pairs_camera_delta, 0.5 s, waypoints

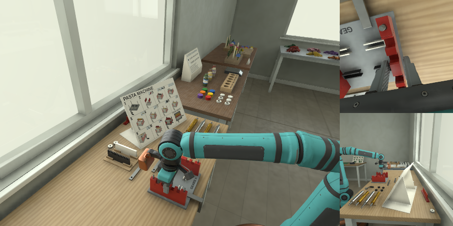R -6 297 785, -6 85 53, -42 46 -78, 28. Base. Camera 740, 6 -85 -53

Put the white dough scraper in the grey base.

position x=+1 y=-26 z=-15
